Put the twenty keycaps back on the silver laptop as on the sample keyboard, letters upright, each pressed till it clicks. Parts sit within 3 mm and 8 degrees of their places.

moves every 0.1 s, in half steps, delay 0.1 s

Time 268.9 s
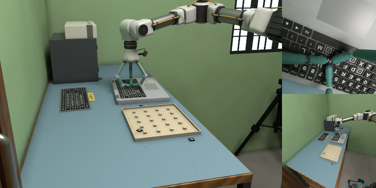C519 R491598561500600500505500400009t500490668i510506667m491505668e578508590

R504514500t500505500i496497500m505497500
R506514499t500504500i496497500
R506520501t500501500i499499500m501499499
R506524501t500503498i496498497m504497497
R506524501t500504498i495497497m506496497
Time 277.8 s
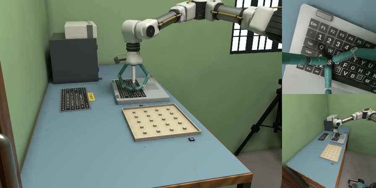C519 R495597542500600500497500600013t500491666i514507668m488505668e574503586

R502504498500498500500i498499499m502500499
Rt500499500i501500500m499500500
Rt500498500i501501500m499501500
Rt500497500i502501500m498501500
Rt500497500i503502500m497502500
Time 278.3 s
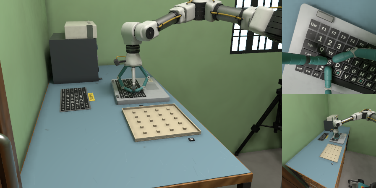C519 R494599542500600499496501600014t500490667i514507668m487505668e573504586

Ri503502500m498501500
hold
hold
R504490498
R504484500
Rt500498500i499500500
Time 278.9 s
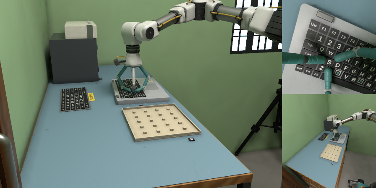C519 R494599542500600499496501600021t500487667i517509668m484507668e573504586

Rt500497500i498499500m500501500
R502496498t500497501i498499500m501501500
hold
R502496498i499500500
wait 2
Rt500505500i496498500m505498500
R502498500500500502500
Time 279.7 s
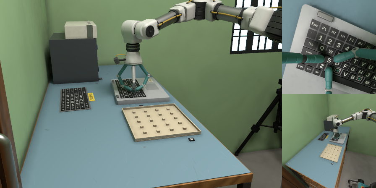C519 R495597542500600499496501600021t500483668i515509667m485508668e574503586

Rt500505500i496497500m505498500
R504502500t500505500i496497500m504497500
R504506500t500505500i496497500m504497500e495496494
R504510498t500505500i496498500m504497500e494502497
R504512500502502500500t500505500i495498500m505498500e493502495
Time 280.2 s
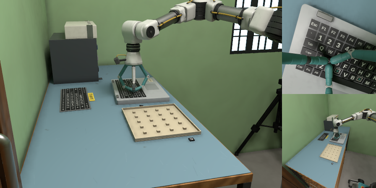C519 R495598542500600499496501600004t500492668i508504667m493504668e574503586

R504514500500506500500t500504500i496498500m504498500
R504520502500508500500t500501499i498499498m502498498
R506524503500508500500t500504498i495497497m505496497
R506524503t500504498i495497497m506496497
hold
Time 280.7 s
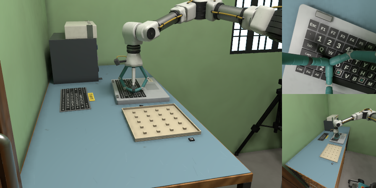C519 R495599542499600499500501600000t500495666i506504666m495503667e574503586

R504520504
hold
hold
R504498504
R508478499500498498500
R520464474500480498500t500499500i499499499m501499499
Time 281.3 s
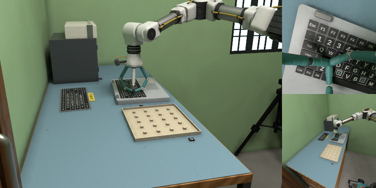C519 R495599542499600500500500600000t500496665i505503666m496503666e573503586

R532456439500458500500t500492501i505503500m494503500
R551466399500430500500t500488501i510506500m489506501e491480485
R562482372502414500500t500489501m490506501e477480472
R569494357502402500500e471482465
R573496353500400500500m498501500e464488457
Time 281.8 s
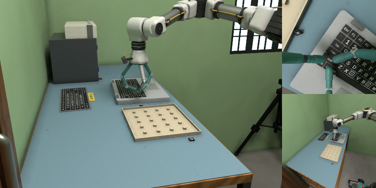C519 R502594529500600500467500594020t500483667i514508667m486508668e573500584

R573498353498398500500e459490450
R573498353500398498500e457490444
R571498353500400498500e451486430
R571498353500400498500
R573498353498400498500
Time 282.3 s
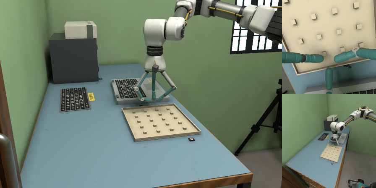C519 R517594497500600501411499545024t500481667i516509667m484509668e564497572

R571498353498398500500e451494410
R571498355498398500500e453496400
R571498355498400500500e456494392
R573500355500400498500
R569502359500402500500
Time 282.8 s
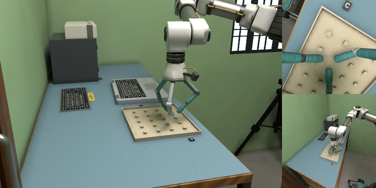C519 R532594466500600500404500471024t500481667i516509667m484509668e553494551

R559518382498418500500
R546534411498440500500
R526532451498466498500
hold
R503502494
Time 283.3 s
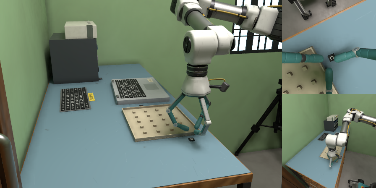C519 R543598442500600500434500425024t500481667i516509667m484509668e547498530

hold
hold
R496514500500508502500e500502496
R492528501500514502500
R492534501500514502500
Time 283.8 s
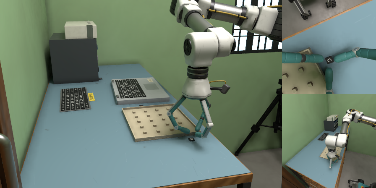C519 R543599442500600500435500424024t500481667i516509667m484509668e546498529

R496528500
hold
R502504500
hold
Rt500503500i498499500m502498500
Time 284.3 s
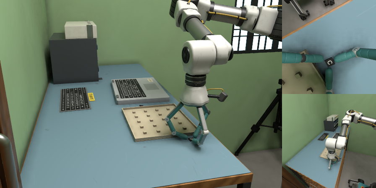C519 R542604442500600500430499428024t500481667i516509667m484509668e546501529

Rt500505500i496497500m504497500
Rt500505500m504498500
Rt500505500i496498500m504498500
Rt500501500i499500500m501500500
Rt500502498i496498498m504498498
Rt500503497i495497496m505497496
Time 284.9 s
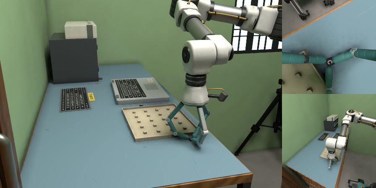C519 R542604442499600500430499428015t500487668i512507668m488507668e546501529

Ri495497497
Ri496498498m504497497
Rt500501500i498499499m502498499
hold
Rm503498499
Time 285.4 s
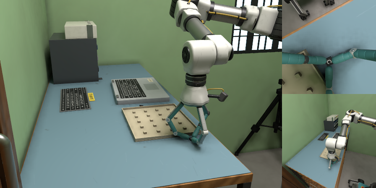C519 R542604442500600500430499428013t500487666i511507666m488507667e546501529

Rt500502499i497498499
R502498498t500503499m504498498
R502488498
R500476504500502500500t500502499
R490460527500512500500i498498499m502499499
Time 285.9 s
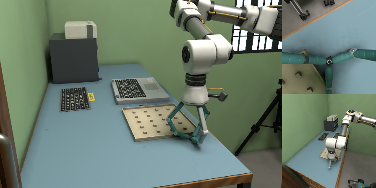C519 R542604442500600500430499428013t500488666i511507667m488507667e546501529

R479452556500524500500
R464450592500540500500e525474594
R455458619500552500500e534478611
R448472633502558500500e541488621
R447484638502560500500e545500620
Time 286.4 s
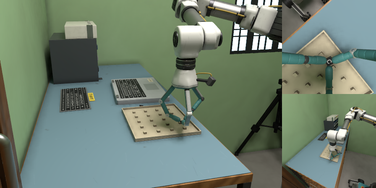C519 R535595458499600499415499448013t500488666i511507667m488507667e550496543

R447496638502560500500e546508610
R447498638502560500500e550514606
R447498638502560500500e553514599
R449498637502560500500e555516591
R447498638502560500500e554516581
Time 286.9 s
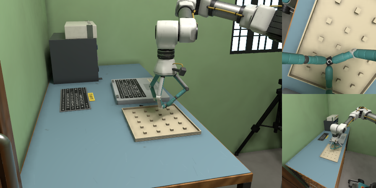C519 R523594489500600500400500490013t500488666i511507667m488507667e560497567

R446498636500560500500e553518573
R446498636502560500500i497498498m503498499e552518567
R447498638502560500500e548520558
R447496638502560502500e545522552
R447498638502560502500e542516544
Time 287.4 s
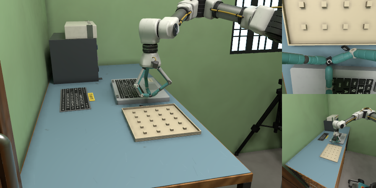C519 R511594519501600500406501535013t500488666i511506667m488507667e572500583

R447498638502560502500i498498498m502499499
R448498631502558500500
R458506610502548500500i498498499
R469514581502536502500
R484514546502520502500
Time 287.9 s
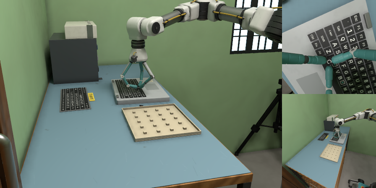C519 R500595547501600500428501570013t500488666i512506667m488507667e579504590

R494506519
hold
hold
hold
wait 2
R502496496
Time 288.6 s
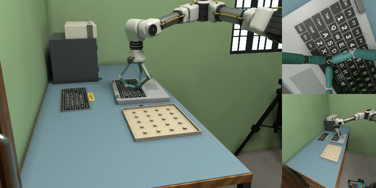C519 R498596551500600500433500574013t500488666i512506667m488507667e579505591

hold
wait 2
R504504498498504500500
R506510497498506500500
R506512497
R504510498t500501499i498499499m501499499
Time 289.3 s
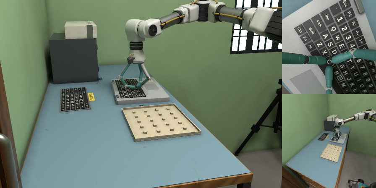C519 R498597550500600500434500575013t500488666i512506667m488507667e579506591

Rt500501500i499500500
Rt500499500i501500500m499500500
Rt500498500i502501500m499501500
Rt500497500m498501500
Ri502501500m498501500
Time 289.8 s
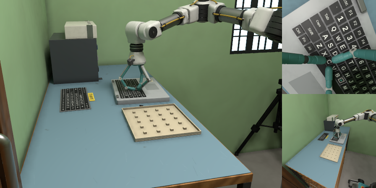C519 R498599550500600499435500576015t500487666i512506667m487507668e579506591

Rt500498501i501501501
R504490498
R504484498i501501500e498494496
R502484498e498492496
hold
hold
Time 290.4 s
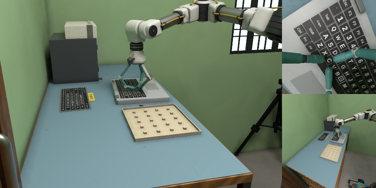C519 R498598550500600500435500576020t500484667i514508667m486508668e579505591

hold
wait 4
R504496500
hold
hold
hold
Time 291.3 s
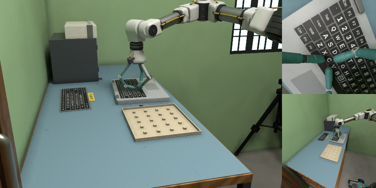C519 R498597550500600499435500576021t500484667i515508667m486508668e579505591

R502498498t500502501i498499501m503499500
R502500498t500504501i496498501m505498500
R502502500t500505500i496498500m504497500
R502502500t500506500i495497500m504497500
R504506500t500505500i495497500m504497500
R504508498t500505500i495498500m505498500
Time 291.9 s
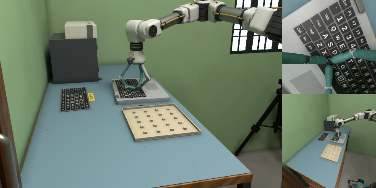C519 R498598550500600499435500576009t500490668i510506668m491505668e579505591

R504512498t500505500i495497500m505498500
R504514500t500501500i499499500m501500500
R504520502t500503499i497498498m503498498
R506524501t500504498i495497497m505496497
R506524501
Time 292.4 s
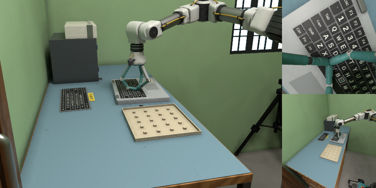C519 R498599550499600499434500576000t500495666i506504667m495504667e579506591

Rm505497498
hold
hold
R504498504
R504476500
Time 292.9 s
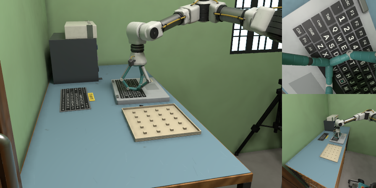C519 R498600550499600499434500576000t500496665i505504666m495503666e579506591

R502452478498500498500t500499501i499499500m501499500
R501430446496500500500t500492500i506503499m494503500e493470487
R501422407494500503500t500487501i510505500m490506501
R499426384492500503500i509505501m490505501
R498438372490500503500
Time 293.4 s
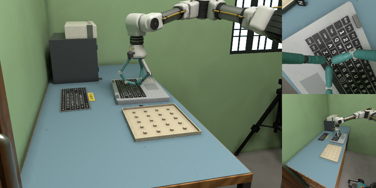C519 R498589541499600497435502576017t500484667i513507667m488507667e578502590

R496448368490500503500m498501500e462470453
R496466368490500503500
R496480368490500505500
R496492368488498505500
R498498370488498505500e457492444
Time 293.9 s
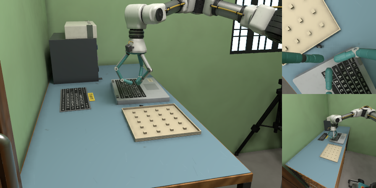C519 R497581512497599490434505575023t500482668i515509668m484509668e570496580

R498500370488500503500
R498498372490500503500
R498498394492500503500
R499498422494500503500
R500498456494500503500
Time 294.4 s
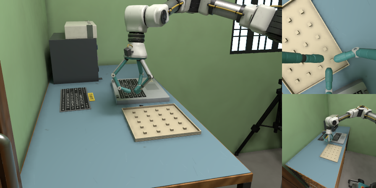C519 R496581485495599484434509575023t500482668i515509668m484509668e560494566

hold
hold
hold
Rt500499500i501501500
Rt500486510i511507510m489506510
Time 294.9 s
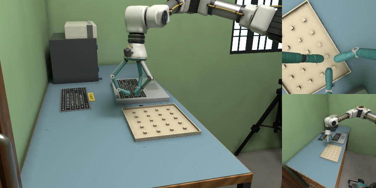C519 R495581482494598482434510574023t500482668i515509668m484509668e559495564

Rt500453523i540523522m461523522
Rt500419518i563536519m438536519
Rt500420502i568539503m432539503
Ri543525494m456525494
Rt500480493i525514492m474515492
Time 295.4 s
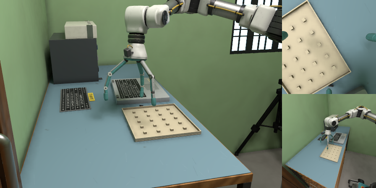C519 R495581482494598482434510574175t500387687i592553688m408553688e559495564

Rt500493497
hold
R502502498
R499524494e493508493
R499550492e489516489
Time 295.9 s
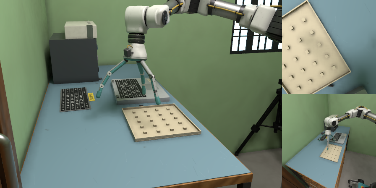C519 R495581482494598482434510574175t500375683i607562683m392562683e559495564

R497558490
R495548490
R493528493
R493516495
R492510499
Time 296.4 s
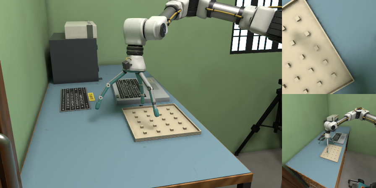C519 R494591480494598482434510574175t500375683i607562683m392562683e557498562

R490508501
R490508501
R490508501
R490508503
R492506503
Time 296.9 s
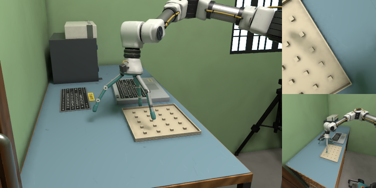C519 R491594480494598482434510574175t500375683i607562683m392562683e556500561

R494502503
R496500500m501500500
hold
Rm502500500
hold
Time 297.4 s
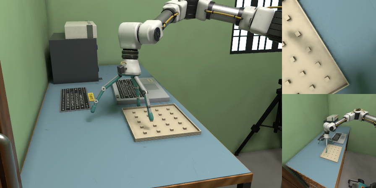C519 R490594481494598482434510574175t500375683i607562683m391562682e555500560

hold
hold
hold
hold
R506494497
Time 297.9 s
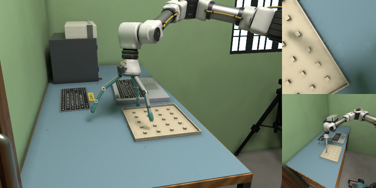C519 R490594481494598482434509574175t500375683i607562683m393562682e555500560

R508490499
R512490499m499500499
R514494499
R512500497
R506504497m498501499
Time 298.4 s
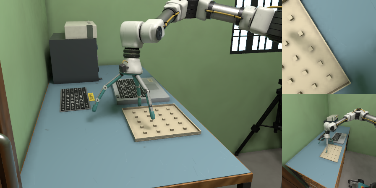C519 R491594481494598482434510574175t500375683i607562683m394561683e556500561

R496504500
R486502501
R476500500
R470500497
R465498493
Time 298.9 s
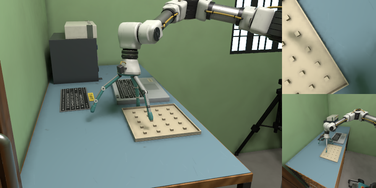C519 R489594481494598482434510574175t500375683i607562683m392562682e555501560

R463498491
R463498491e485506469
R463498491
R463498491
R463500491m500501500
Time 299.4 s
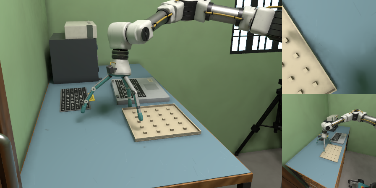C519 R480594480494598482434510574175t500375683i607562683m392562682e552502554

R461498492
R463498489
R463498489
R467496491m502500501
R475488494
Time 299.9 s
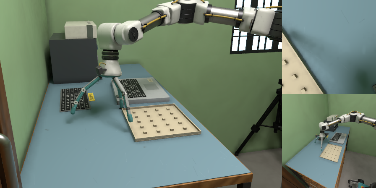C519 R472595478494598482434510574175t500375683i607562683m391563682e549504546

R490478497
R500464502
R505454508m500499500e505480506
R505462508
hold
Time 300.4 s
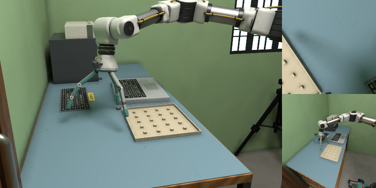C519 R469589478494598482434510574175t500375683i607562683m393562682e549503544

hold
hold
hold
R504484498
R504472502502504500500
R512466519504520500500
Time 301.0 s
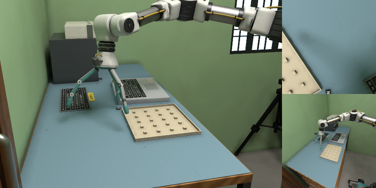C519 R470587479494598482434510574175t500375683i607562683m393562682e549501545

R520472542508540497500
R531482569513564493500e519470536
R536490589515582489500e521468536
R539494599517592486500
R538498601515592485500
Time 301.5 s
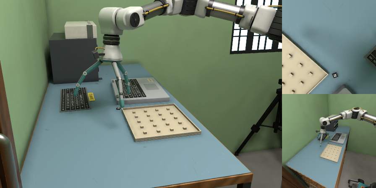C519 R473582490493599490461506592175t500375683i607562683m393562682e553495551

R532498585511578485500
R524498564507558487500
R515496533503532494500
hold
R504498502502504500500
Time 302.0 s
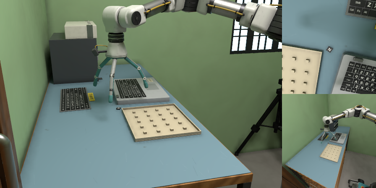C519 R480582507500600499514501599175t500375683i607562683m393562682e556493558

hold
hold
hold
Rt500504503i497498503m503498503
Rt500513509i489494509m511494509
Rt500522513i481490513m518489513
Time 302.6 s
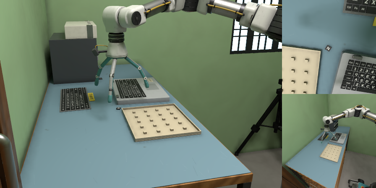C519 R480583508500600500516500599175t500376684i607561683m393562683e556493558

Rt500522512i481489513m519489513
Rt500514507i487493508m513493508
hold
hold
hold
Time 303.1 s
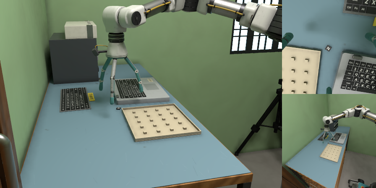C519 R480583508500600500515500599175t500404699i584549699m416549699e556493558

R502498498t500503500i497498500m503498500
R502500498t500508500i493495500m508495500
Rt500512500i490494500m511494500
R502500498t500512500i490494500m510494500
R500498498t500511500i490494500m510494500
Rt500511500i490494500m510494500
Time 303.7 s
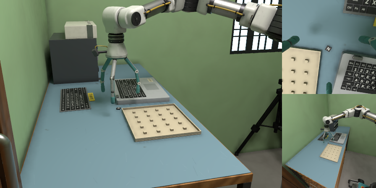C519 R480583508500600500515500599149t500419700i570540700m430540699e556493557

Rt500511500i490494500m510494500
R502496498t500511500i490494500m511494500
R502496498t500511500i490494500m511494500
R500496496t500511500i490494500m511494500
Rt500511500i490494500m510494500
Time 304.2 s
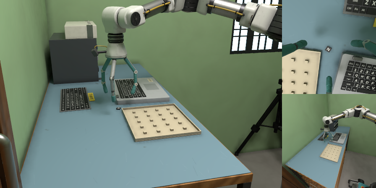C519 R479583508500600500515500599109t500438700i553531700m448530699e556493557

Rt500512500i490494500m510494500
R502498498t500512500i490494500m510494500
R502498498t500512494i490494494m510494490
Rt500512481i489494483m510494479
R500496498t500512471i490494473m510494471
